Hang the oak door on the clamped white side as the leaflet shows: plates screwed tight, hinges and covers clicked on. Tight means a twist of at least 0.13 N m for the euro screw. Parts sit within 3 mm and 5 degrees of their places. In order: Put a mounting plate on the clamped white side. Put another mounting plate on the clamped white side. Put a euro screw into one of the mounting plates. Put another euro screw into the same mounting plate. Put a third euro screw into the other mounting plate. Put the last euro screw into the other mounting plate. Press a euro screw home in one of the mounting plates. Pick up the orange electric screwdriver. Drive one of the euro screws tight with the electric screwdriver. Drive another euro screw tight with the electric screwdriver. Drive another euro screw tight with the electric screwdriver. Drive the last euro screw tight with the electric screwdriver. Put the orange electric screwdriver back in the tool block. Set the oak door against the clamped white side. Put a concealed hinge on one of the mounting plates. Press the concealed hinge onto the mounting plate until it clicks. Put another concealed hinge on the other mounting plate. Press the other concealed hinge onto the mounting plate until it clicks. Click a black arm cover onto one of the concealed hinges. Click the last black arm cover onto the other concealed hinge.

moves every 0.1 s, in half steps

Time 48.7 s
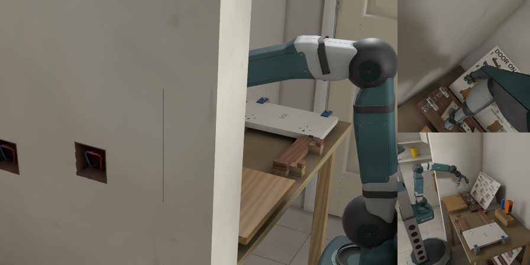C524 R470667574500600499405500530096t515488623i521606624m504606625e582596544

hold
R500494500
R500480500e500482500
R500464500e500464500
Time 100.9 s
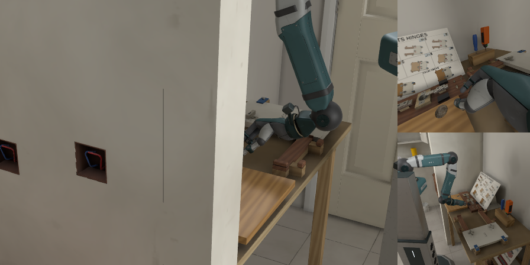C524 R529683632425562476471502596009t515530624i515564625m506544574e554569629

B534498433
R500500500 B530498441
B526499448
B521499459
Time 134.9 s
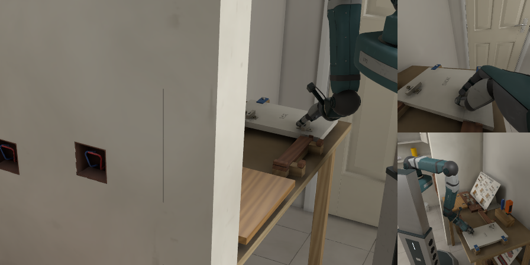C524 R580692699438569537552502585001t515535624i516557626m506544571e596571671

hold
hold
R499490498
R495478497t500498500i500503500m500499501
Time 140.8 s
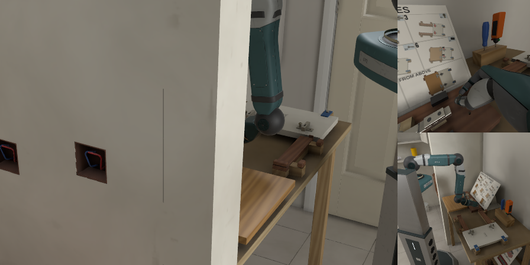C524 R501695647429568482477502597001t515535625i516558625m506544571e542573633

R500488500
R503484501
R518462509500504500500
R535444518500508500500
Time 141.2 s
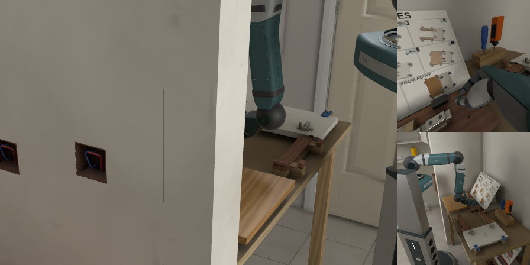C524 R503691648429568483478502597001t515535625i516558625m506544571e543569634

R560458531500514500500
R580484539500518500500
R588498545500522500500
R591502546500524500500
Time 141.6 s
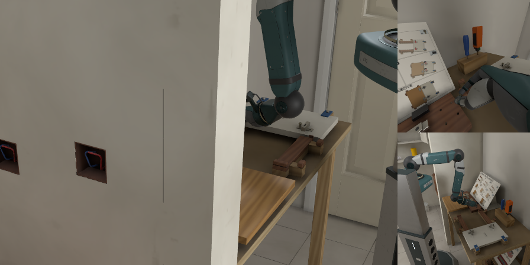C524 R516685655428568490488502599001t515535625i516558625m506544571e549564642

R591502546501524502500
R591500546500526500500
R591500548500526500500
R593502547500526500500
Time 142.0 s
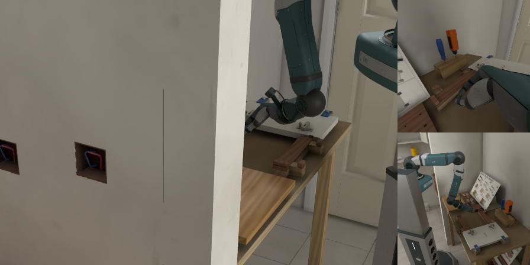C524 R537685667427568505509502600001t515535625i516558625m506544571e560566653

R593502546500528500500
R593502547500528500500
R591500548502528499500
R593500547502528499500
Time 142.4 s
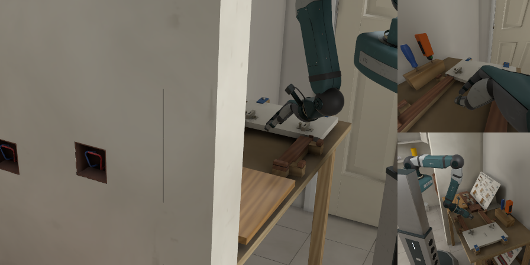C524 R556686677429568519528502596001t515535625i516558625m506544571e574568663

R593500547500528500500
R593500547500528500500
R593500547499528498500
R590502544499526498500
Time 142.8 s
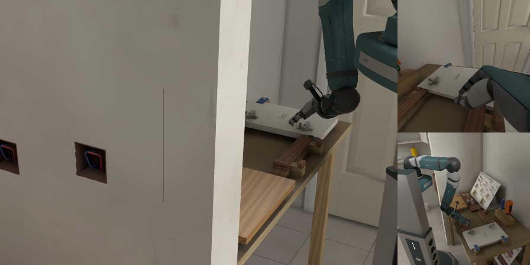C524 R575686688435568533547502588001t515535625i516558625m506544571e590567670

R575506537500522500500
R555512528502516499500
R533520517
R515522506499504498500
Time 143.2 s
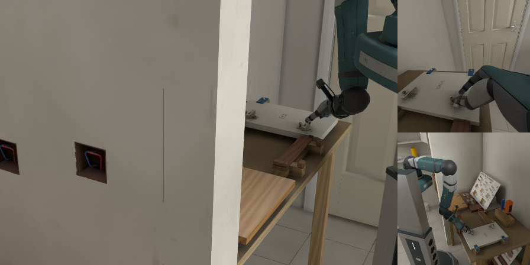C524 R587688694439568541557502582001t515535625i516558625m506544571e600569672

R506518500
R503510501
hold
hold
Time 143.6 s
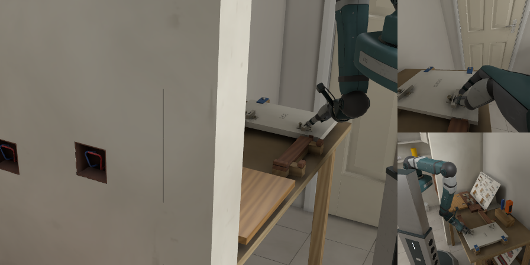C524 R587691695440568541557502582001t515535625i516558625m506544571e600572672

hold
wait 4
R502504499
R502506499
R502506499
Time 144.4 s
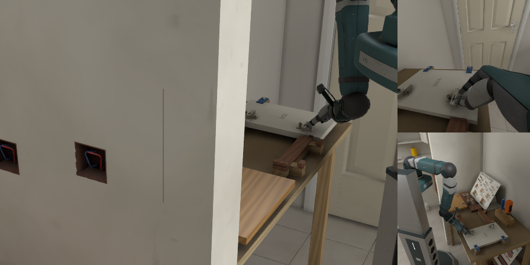C524 R588691695440568541558502582001t515535625i516558625m506544571e601572672

R500504500
R500504500
R500504500
hold
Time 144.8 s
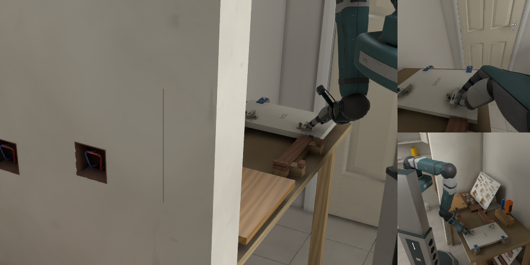C524 R588692694440568541558502582001t516535625i516558625m506544571e601573672

hold
hold
R502502499501500502500
R502502499501502502500
R504502499
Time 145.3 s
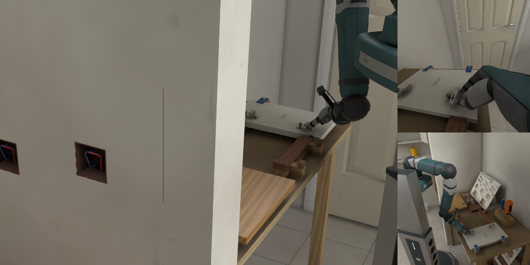C524 R588692694440568541558502581001t516535625i516558625m506544571e601574672

R506502498
R503502497
R499502498
R496502501
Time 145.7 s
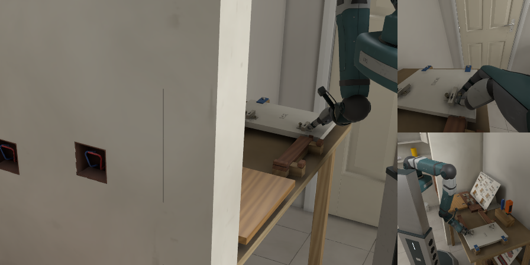C524 R588693694440568542558502581000t515536624i516557625m506544571e601574672

R495502504
R497502503
R497502503
R496502501500498500500
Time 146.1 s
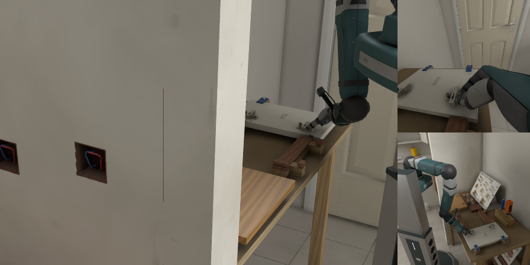C524 R587693695439568542558502581000t516536624i516556625m507544571e601575672

Ri500499500
R500498500
R502494499500500500500
R502492499
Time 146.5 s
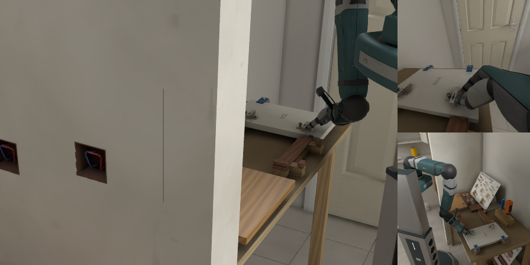C524 R587693695439568541558502582000t515537624i516556625m507544571e600574672

R500492500i500499500
hold
R500498500t500501500
hold
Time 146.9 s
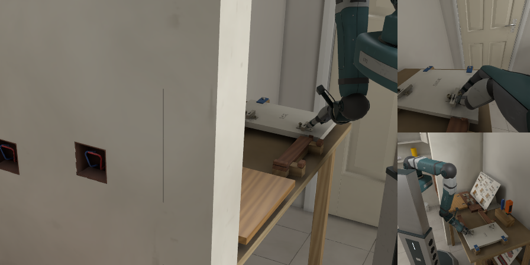C524 R587692695439568541558502582000t515537624i516555625m507544571e600573672

Ri500499500
Rt500502500
Ri500498499
R500502500503500501500
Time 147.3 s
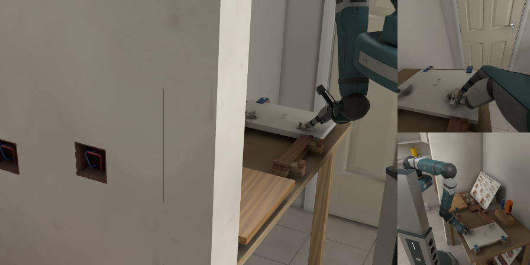C524 R587692695439568541558502582000t515537624i516555626m506544571e600573672

R498504501504502505500t500502499i500498499
R499506498504504507500i500498500
R499506498506504506500
R501506497506502504500
